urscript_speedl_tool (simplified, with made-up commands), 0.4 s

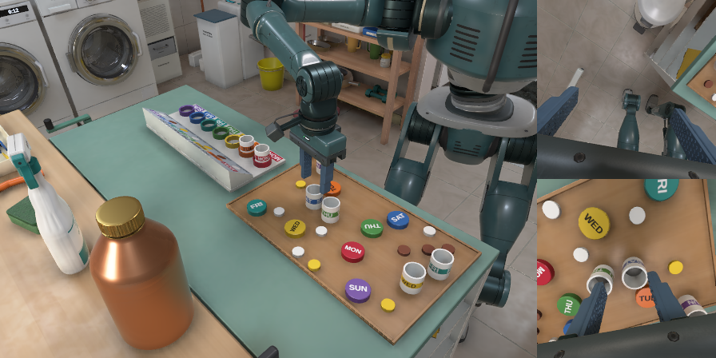R 69 511 643, -1 100 1, -55 -1 84, 50. L 516 361 411, 0 100 0, -89 0 45, 110. Base. Camera 596, -3 62 79, 100 5 0

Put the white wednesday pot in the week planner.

right: speedl(in_tool([-0.014, -0.301, 0.004, 0.01, -0.03, 0.00]), a=5)
right: rq_move(140)
left: speedl(in_tool([0.000, 0.000, 0.000, 0.00, 0.00, 0.00]), a=5)
left: rq_move(0)
set_base([0.000, 0.000, 0.000])
